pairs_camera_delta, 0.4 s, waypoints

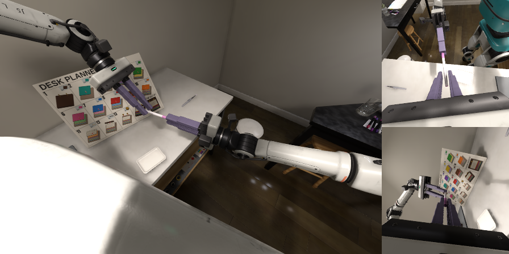R -71 -26 460, -91 -32 25, 0 62 78, 9. L -162 -65 477, 55 69 47, -41 72 -57, 18. Base. Head 24 52. Camera 1344, 0 -62 -78

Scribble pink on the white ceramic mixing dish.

R: position x=+0 y=+0 z=+0 grip=-9 | L: position x=+26 y=+11 z=-3 | base forward=+0 left=+0 turn_left=+0.0
